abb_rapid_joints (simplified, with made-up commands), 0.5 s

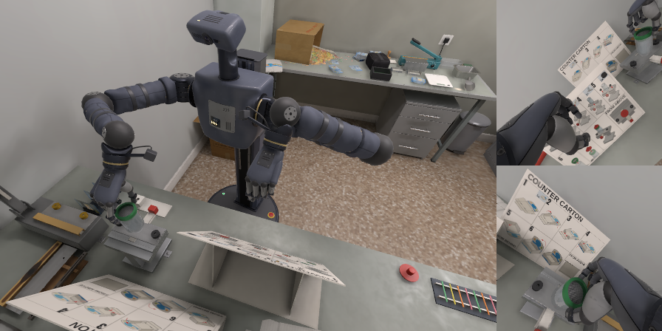R joints 97 24 -82 93 65 -82 60, 597 -25 247, 0 0 -100, 98 18 0, 40, tips 14 8 124, 14 82 125, 6 45 63, -10 42 56, -22 42 51. L joints 109 80 -71 132 89 -93 52, 400 299 314, 0 0 -100, -100 0 0, 18, tips 16 -24 124, 15 -70 125, 6 -44 74, -10 -40 66, -21 -39 60. Torso joints 661. Base. Camera 752 461 811, -62 -33 -72, -48 88 0
T_ROB_R: MoveAbsJ [97.1,23.6,-81.7,93.3,65.1,-81.9,59.8], v10, fine, tool0;
T_ROB_R: g_MoveTo 40.3;
T_ROB_R: Set_thumb [14.1,7.9,124.4];
T_ROB_R: Set_index [14.3,81.6,125.2];
T_ROB_R: Set_middle [6.4,44.9,63.0];
T_ROB_R: Set_ring [-10.3,42.0,55.8];
T_ROB_R: Set_little [-22.0,41.8,50.8];
T_ROB_L: MoveAbsJ [108.9,79.6,-70.8,132.4,88.5,-93.2,52.4], v10, fine, tool0;
T_ROB_L: g_MoveTo 18.4;
T_ROB_L: Set_thumb [15.5,-23.6,124.3];
T_ROB_L: Set_index [15.2,-70.5,125.5];
T_ROB_L: Set_middle [6.1,-43.6,74.0];
T_ROB_L: Set_ring [-9.8,-40.2,66.0];
T_ROB_L: Set_little [-21.2,-39.4,59.7];
Set_torso [660.8];
Set_base [0.0,0.0,0.0];

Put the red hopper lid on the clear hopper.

T_ROB_R: MoveAbsJ [98.5,23.5,-80.5,92.9,66.4,-83.4,59.1], v40, fine, tool0;
T_ROB_R: g_MoveTo 46.5;
T_ROB_R: Set_thumb [15.0,4.9,124.4];
T_ROB_R: Set_index [15.2,88.1,125.3];
T_ROB_R: Set_middle [6.4,43.9,73.4];
T_ROB_R: Set_ring [-10.3,40.0,61.8];
T_ROB_R: Set_little [-21.7,40.5,57.7];
T_ROB_L: MoveAbsJ [108.3,82.9,-70.8,133.4,87.5,-93.7,53.1], v40, fine, tool0;
T_ROB_L: g_MoveTo 19.5;
T_ROB_L: Set_thumb [15.5,-22.6,124.3];
T_ROB_L: Set_index [15.0,-70.7,124.8];
T_ROB_L: Set_middle [6.1,-43.1,74.2];
T_ROB_L: Set_ring [-9.8,-40.3,65.4];
T_ROB_L: Set_little [-21.4,-39.8,59.3];
